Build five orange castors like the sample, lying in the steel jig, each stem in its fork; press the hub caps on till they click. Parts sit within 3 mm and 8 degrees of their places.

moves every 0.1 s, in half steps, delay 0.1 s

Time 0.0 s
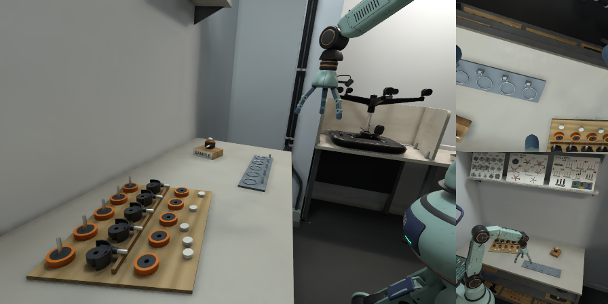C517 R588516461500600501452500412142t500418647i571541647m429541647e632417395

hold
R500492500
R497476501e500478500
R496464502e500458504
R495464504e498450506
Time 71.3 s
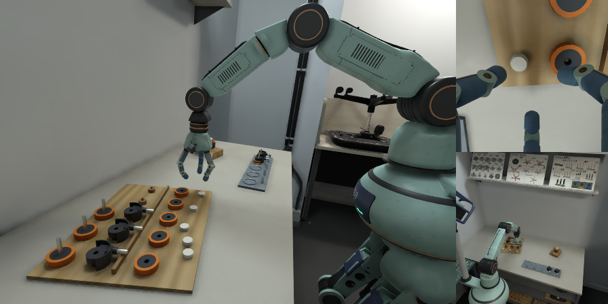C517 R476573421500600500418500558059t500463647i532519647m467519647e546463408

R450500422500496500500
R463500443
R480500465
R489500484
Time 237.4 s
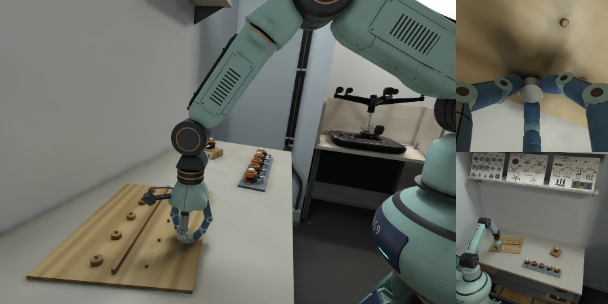C517 R483587366500600500510500600022t500480645i516509645m483510645e537455362

R538476589500508500500
R543480595501510498500
R544484598501512498500
R544486598500512500500
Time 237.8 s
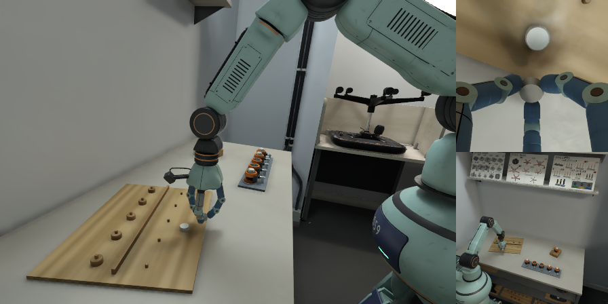C517 R492582386500600500516500599022t500480645i516509645m484510645e543449373

R544486598500512500500
R545486600501512498500
R544486598501512498500
R544486598501512498500
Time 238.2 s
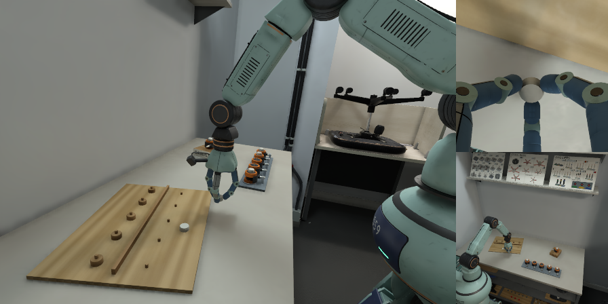C517 R502579408500600500525500597022t500480645i516509645m484510645e549447385

R544486598500512500500m504497498
R544486598500512500500
R544486598501512498500
R542486596501512498500
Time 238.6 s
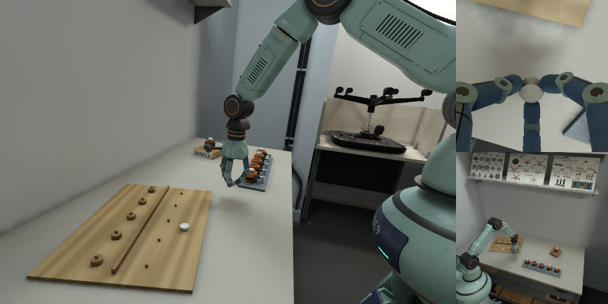C517 R512576430500600499534501594022t500480645i516509645m483509645e556446397

R542486596501512498500
R544486598502512501500
R545486600502512501500
R544486598501512498500
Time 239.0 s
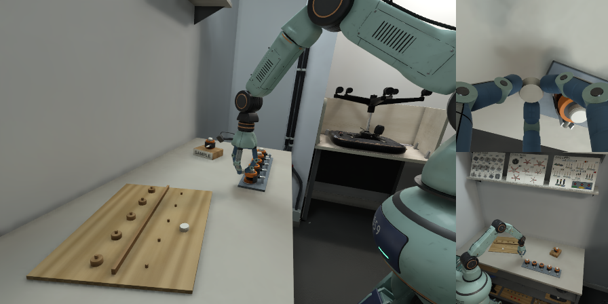C517 R522572451499600500543501590022t500480645i516509645m483509645e563449407

R544488598501512498500
R543488599500510500500
R542492594500510500500
R537494583503508499500
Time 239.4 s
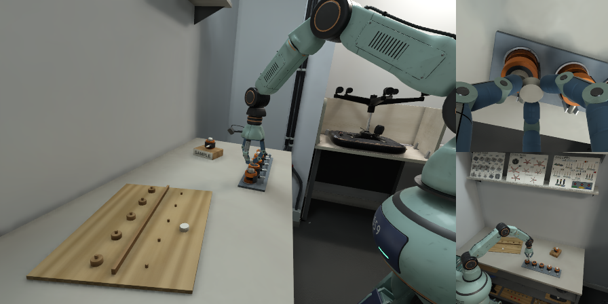C517 R531569473500600499550501586022t500480645i516509645m483509645e570455417

R526500560503504499500
R515504536
R506504516
hold
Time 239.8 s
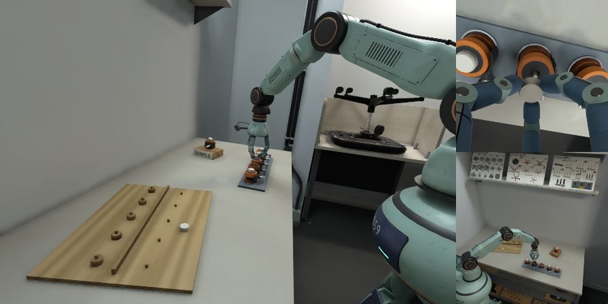C517 R536570484500600500553500585022t500480645i516509645m483509645e572459422

hold
hold
R502510501499500502500
R502522501498500503500
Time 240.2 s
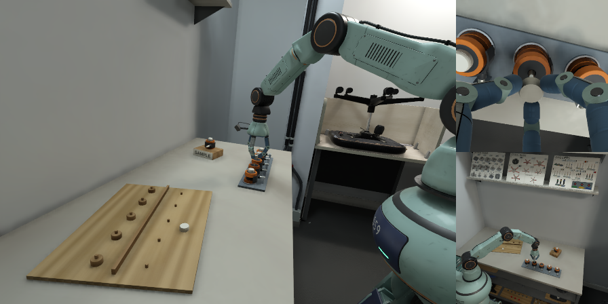C517 R537570485500600500553500585022t500480645i516509645m483509645e572459422

R502530501498500503500t500504498i496499498m504496498
R500530500
R500524500499500502500
R500520500
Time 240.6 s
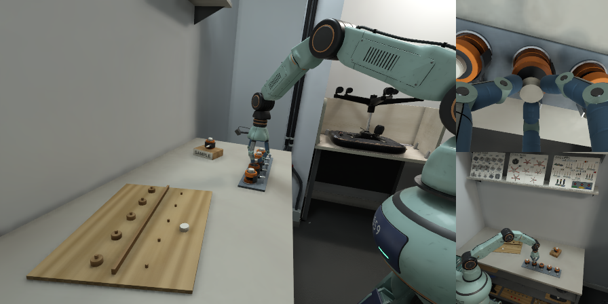C517 R537576485498600499553502585022t500481645i516509645m483509645e572464424

hold
hold
R500500500t500504499i497497499m505498498
hold
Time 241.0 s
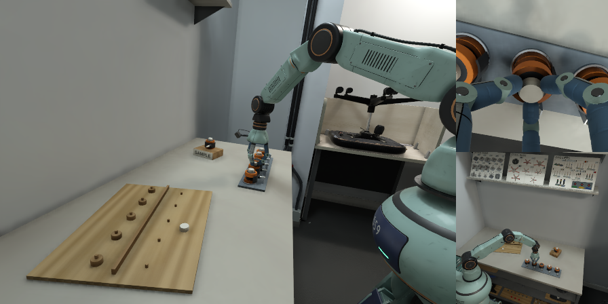C517 R537578485498600498553503585022t500480645i516509645m483509645e572465424

Rt500503499i498498499m504498498
R500498500t500501500i499500500m501499500
Rt500499500i500501500m499500500
Rt500497500i502502500m497501500
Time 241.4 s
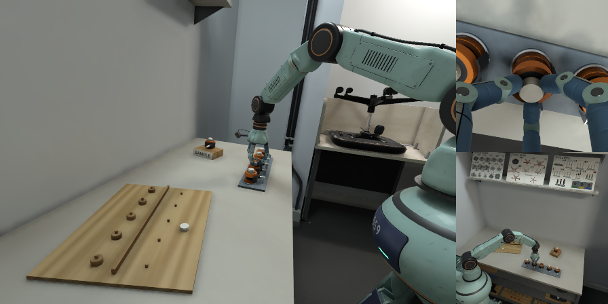C517 R537578485498600498553503585023t500480646i516509645m483509646e572464424

hold
R500496500
R500490500t500499500i502501500m498501500
R500482500t500498501i503501501m498502501
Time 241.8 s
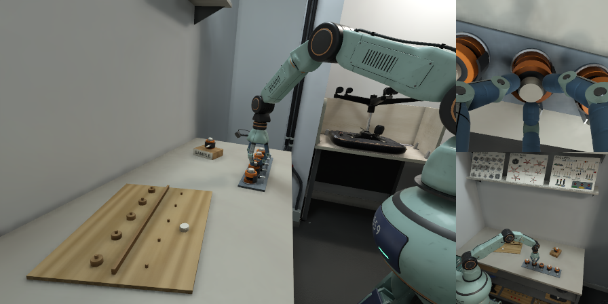C517 R537577485498600498553503585028t500477646i518511645m480510645e572464424

R500476500i503502501
R501484498t500498501
hold
Rm499501500
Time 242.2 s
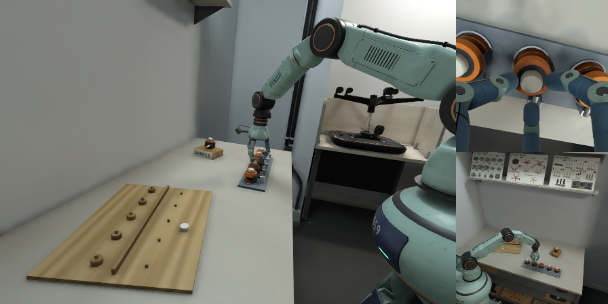C517 R537573485498600498553503585034t500475647i521513646m478512646e573461423

Ri501500501
Rt500506500i496497501m505498500
Rt500512500i491494500m510495500
R499502502t500512500i489494500m510494500
R499504502t500503499i495497498m504498499
R500504500t500510495i486492493m513492493
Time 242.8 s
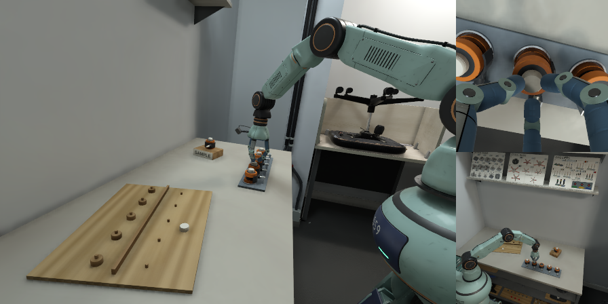C517 R537574485498600498553503585014t500486647i513508647m487508647e572462423

R500504500t500503498i496498498m504498498
R500504500t500510496i489494494m511493494
R500512500t500514493i483491489m517491489
R500518500t500517490i480489485m520489485
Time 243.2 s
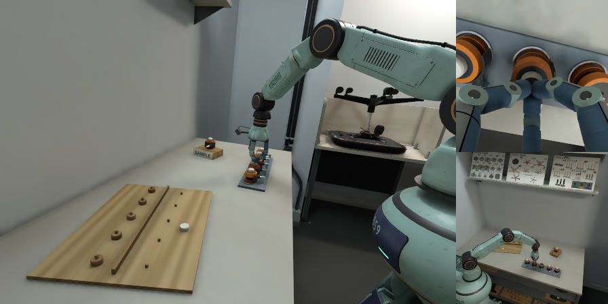C517 R537575485498600498553503585000t500492644i506503643m493504643e572463424

R500518500t500494503i506504504m494504504
R500522500t500496502i503501502m498501502
R500524500t500500501i497498499m503498499
Rt500505498i491495495m509495495
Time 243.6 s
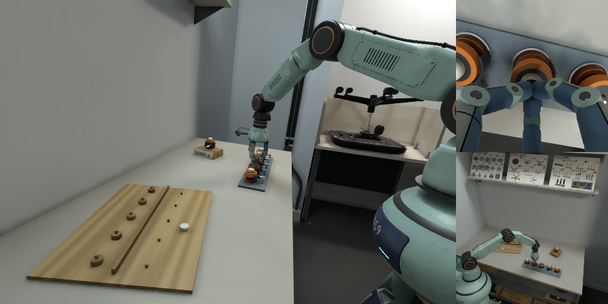C517 R537576485497600499553502585000t500493643i506504643m493504643e572463424

Rt500508496i489493493m511494493
hold
R500520500t500507497
R502508501t500501499i496497497m505497497
R499494497t500490503i507504502m493504502
R490472482t500483504i515509504m485509504
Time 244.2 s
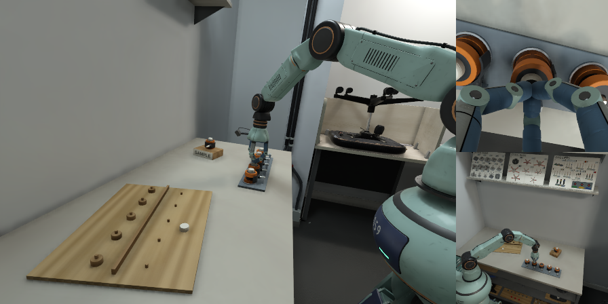C517 R537576485498600498553503585001t500491643i507504643m493504643e572463424

R478454460t500484503i515509504m485509504
R464462434500496500500
R454484416501492498500
R450494408501490498500i502501500
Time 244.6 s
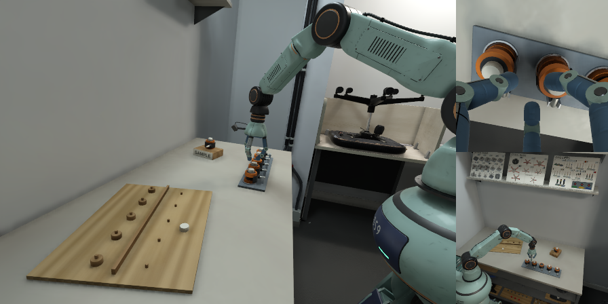C517 R530569471498600499550502586033t500475646i521512647m479512647e569453415

R448498407498490499500
R448500407498490499500
R449500405500490500500
R449500405500490500500
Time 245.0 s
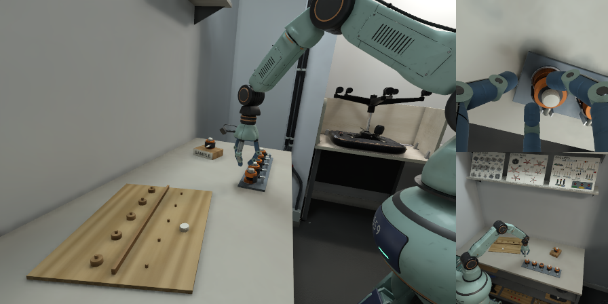C517 R518568451499600499543501590035t500475646i522513647m478513647e562447404

R448500407500490500500
R448500407500490500500
R450500408498490499500
R450500408498488499500
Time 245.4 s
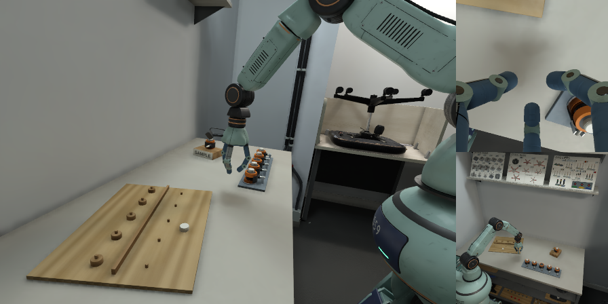C517 R507568430499600500536501593035t500475646i522513647m478513647e556444393

R448502407500488500500
R450500408500490500500
R450500408500490500500
R448500407500490500500
